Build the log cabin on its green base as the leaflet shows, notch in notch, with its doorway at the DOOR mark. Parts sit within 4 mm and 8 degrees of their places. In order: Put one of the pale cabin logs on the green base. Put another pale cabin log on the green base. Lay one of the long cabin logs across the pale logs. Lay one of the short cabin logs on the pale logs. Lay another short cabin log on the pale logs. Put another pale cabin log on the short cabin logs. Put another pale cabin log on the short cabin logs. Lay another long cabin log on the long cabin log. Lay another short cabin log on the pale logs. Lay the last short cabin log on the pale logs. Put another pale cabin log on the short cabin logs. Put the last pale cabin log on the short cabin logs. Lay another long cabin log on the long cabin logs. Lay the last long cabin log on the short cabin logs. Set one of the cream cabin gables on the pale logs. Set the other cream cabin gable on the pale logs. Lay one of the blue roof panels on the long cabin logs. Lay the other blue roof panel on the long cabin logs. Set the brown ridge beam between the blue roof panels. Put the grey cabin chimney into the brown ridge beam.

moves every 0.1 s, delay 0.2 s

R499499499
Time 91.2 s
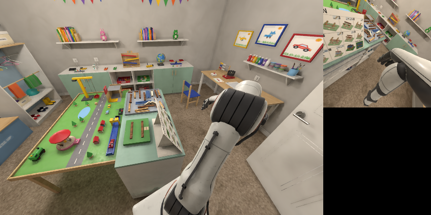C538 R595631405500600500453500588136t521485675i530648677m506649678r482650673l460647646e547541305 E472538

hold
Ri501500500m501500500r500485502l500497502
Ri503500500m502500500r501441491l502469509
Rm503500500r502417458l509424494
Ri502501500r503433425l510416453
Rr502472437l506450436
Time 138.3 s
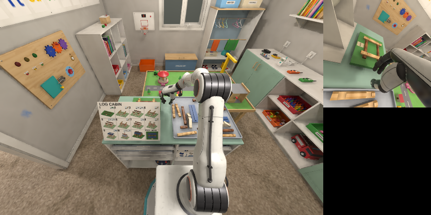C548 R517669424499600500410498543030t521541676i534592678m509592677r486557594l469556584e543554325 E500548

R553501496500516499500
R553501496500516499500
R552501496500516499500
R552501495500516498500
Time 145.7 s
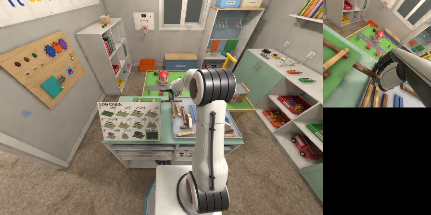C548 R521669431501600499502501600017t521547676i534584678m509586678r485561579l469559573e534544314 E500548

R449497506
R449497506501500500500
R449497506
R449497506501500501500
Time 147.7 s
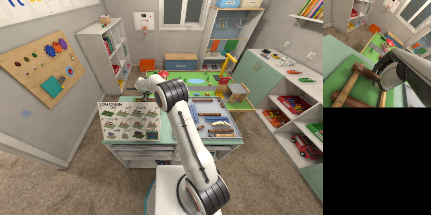C548 R464672440500600501506499600017t520546676i533584678m509585678r485561579l469559573e508560323 E500548

R501505499t503514497
R501503499
hold
hold
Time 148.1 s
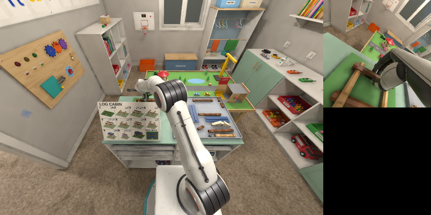C548 R465675440500600501507499600017t520546677i533584678m509585677r485561579l469559573e508561324 E500548

Rt502511497i499493498m500496499
Rt501504499i500497499m500499499
Rt500499500i500501500m500501500
Rt500499500i500501500m500501500
Rt500498500i500502500m500502500
Rt500498500i500502500m500502500
Rt500495500i499507500m500506500r500499502l500499502
Rt501491500i500512500m500511500l500500504
Rt501490500i500512500m500511500r500497508l501497507
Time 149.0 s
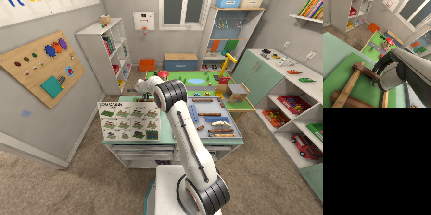C548 R465676440500600501507499600023t520543677i534586678m509588678r485561579l469559573e508561324 E500548

Rr500498505l501499505
Rr501496506l502497505
Rr500497505l502498504
Rl501499504
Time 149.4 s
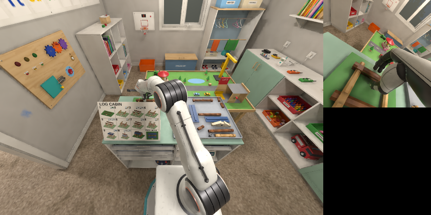C548 R465676440500600501507499600046t521533677i534600678m509600678r486558586l469557579e508561324 E500548

Rr500500503
Rr500501502
Rr500501502
Rr500501502
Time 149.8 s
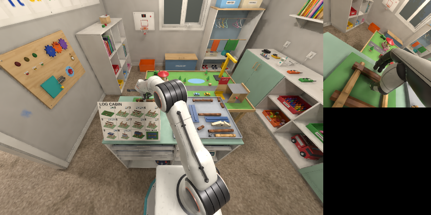C548 R465676440500600501507499600047t521532677i534600678m509600678r486555592l470555584e508561324 E500548

hold
R501497499
R503487499
R507478499
R524480500
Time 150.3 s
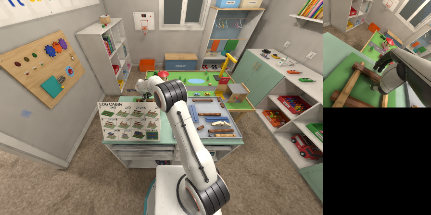C548 R465676440500600501507499600047t521532677i534600678m509600678r486557594l470555584e508561324 E500548

R541490501500501500500
R551497503
R553499503499501500500
R553500502
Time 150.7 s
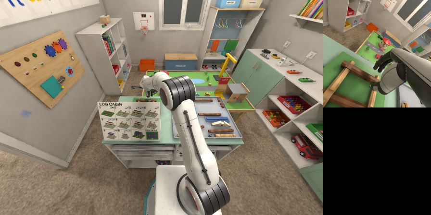C548 R477668440500600501508499600047t521532677i534600678m509600678r486557594l470555584e513556321 E500548

R554500502
R554501502500501500500
R553501503
R553501503
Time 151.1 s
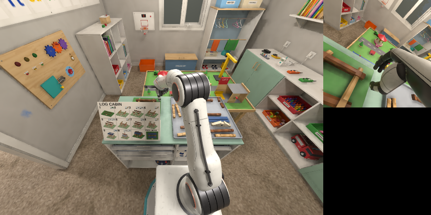C548 R498669441500600500508500600047t521532677i534600678m509600678r486557594l470555584e523552321 E500548

R554500502500501499500
R554499502
R554500502500501500500
R554501502
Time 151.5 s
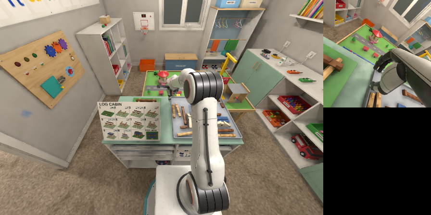C548 R524670443500600500510500600047t521532677i534600678m509600678r486557594l470555584e532551321 E500548

R554501503500501500500
R553500503
R554500502500501499500
R553500502
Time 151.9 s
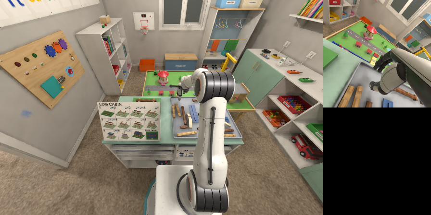C548 R547671444500600500511500599047t521532677i534600678m509600678r486557594l470555584e541551322 E500548

R553501502500501499500
R553500503
R553501502501501500500
R554501502501502500500
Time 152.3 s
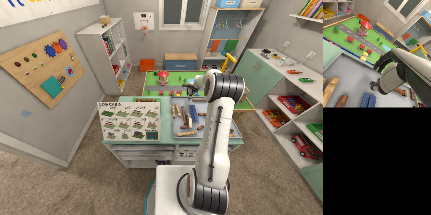C548 R570671445500600500512500599047t521532677i534600678m509600678r486557594l470555584e551554324 E500548

R553501502
R552500503
R552500502500501499500
R553500502
